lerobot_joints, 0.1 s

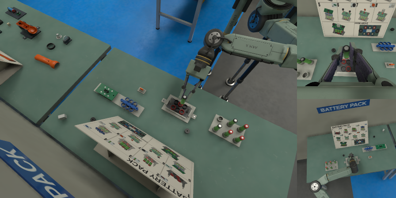R joints -38 107 83 117 125 82 -85, 812 -157 161, 80 2 -59, 2 -100 -1, 17. Torso joints 579. Base. Camera 1145 -117 757, -37 -25 -90, -52 85 -3
{"j1.pos": -38.4, "j2.pos": 106.6, "j3.pos": 82.8, "j4.pos": 117.3, "j5.pos": 125.4, "j6.pos": 82.0, "j7.pos": -85.3, "grip.pos": 14, "t1.pos": 579.2, "forward.pos": 0.0, "left.pos": 0.0, "turn_left.pos": 0.0}

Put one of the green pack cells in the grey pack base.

{"j1.pos": -37.8, "j2.pos": 106.2, "j3.pos": 83.0, "j4.pos": 116.7, "j5.pos": 126.0, "j6.pos": 80.7, "j7.pos": -84.4, "grip.pos": 0, "t1.pos": 579.2, "forward.pos": 0.0, "left.pos": 0.0, "turn_left.pos": 0.0}
